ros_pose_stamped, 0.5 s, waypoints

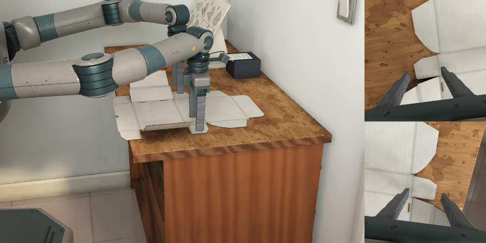R 753 -144 35, -2 4 -100, 16 -99 -4, 84. L 705 160 35, 0 -5 -100, 16 -99 4, 83. Base. Camera 658 -1578 682, 3 91 -41, 100 -4 0
right_pose: {position: {x: 0.7533, y: -0.1443, z: 0.0353}, orientation: {x: -0.997, y: -0.079, z: 0.006, w: 0.020}}
right_gripper: {position: 0.0841}
left_pose: {position: {x: 0.7048, y: 0.1600, z: 0.0352}, orientation: {x: 0.997, y: 0.080, z: -0.001, w: 0.023}}
left_gripper: {position: 0.0834}
base: {forward: 0.0000, left: 0.0000, turn_left: 0.000}

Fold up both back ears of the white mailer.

right_pose: {position: {x: 0.7533, y: -0.1423, z: 0.0133}, orientation: {x: -0.997, y: -0.080, z: 0.004, w: 0.021}}
left_pose: {position: {x: 0.7047, y: 0.1580, z: 0.0132}, orientation: {x: 0.997, y: 0.079, z: 0.001, w: 0.023}}
base: {forward: 0.0003, left: 0.0004, turn_left: 0.000}
